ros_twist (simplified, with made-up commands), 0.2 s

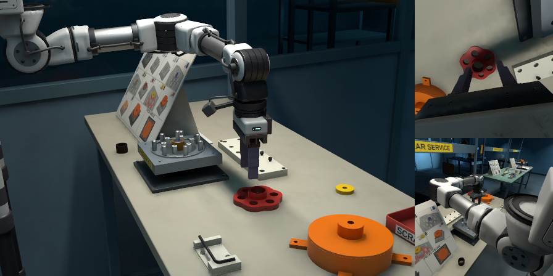R 636 -417 72, 0 1 -100, 22 98 1, 56. Base. Camera 175 -1305 490, 36 87 -33, 92 -39 -3

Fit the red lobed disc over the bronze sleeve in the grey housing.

twist: {linear: {x: 0.031, y: -0.069, z: -0.041}, angular: {x: -0.01, y: 0.00, z: -0.03}}
gripper: {position: 0.056}
cmd_vel: {linear: {x: 0.000, y: 0.000}, angular: {z: 0.00}}
